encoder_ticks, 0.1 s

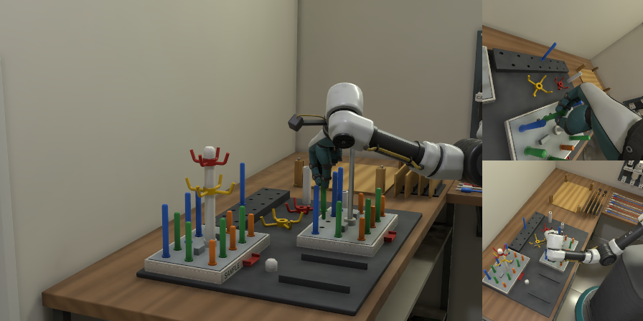R joints 33 -8 78 -50 -108 68, 503 -285 147, -10 -7 -99, 12 -99 6, 3, tips 16 37 124, 23 55 125, 6 54 125, -10 43 56, -22 42 51. Torso joints 440. Base. Camera 924 1208 541, -15 -96 -22, -99 16 0
2429,1958,2935,1476,823,2820,3,16,37,124,23,55,125,6,54,125,-10,43,56,-22,42,51,440,0,0,2048

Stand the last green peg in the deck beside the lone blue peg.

2422,1957,2928,1480,832,2830,0,16,51,118,22,49,123,6,47,121,-10,44,55,-21,41,52,440,0,0,2048
